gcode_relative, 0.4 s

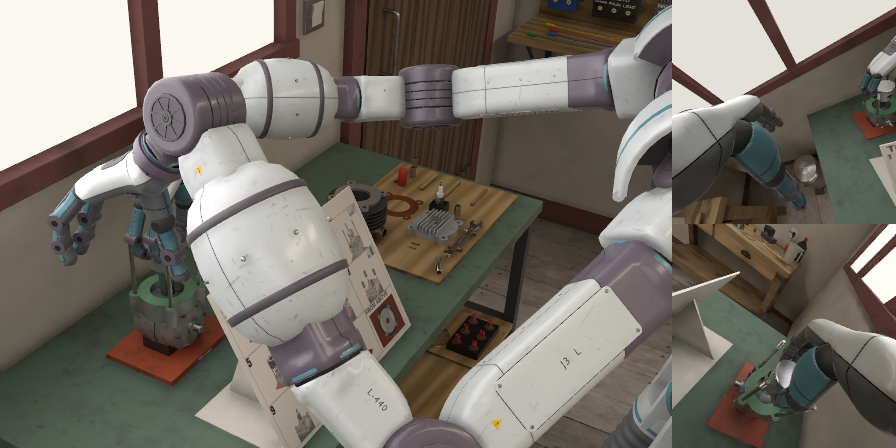R 834 72 224, 0 -1 -100, 19 98 -1, 49, tips 21 23 153, 30 91 154, 6 93 154. L 691 419 440, 0 0 -100, -100 0 0, 119, tips 21 14 152, 30 -130 154, 6 -130 154. Base. Camera 178 1207 1038, 25 -82 -51, -95 -31 3

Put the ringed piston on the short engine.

T1 G91 G1 X-0.1 Y-0.3 Z-10.1 A0.0 B0.0 C0.0 S34.1
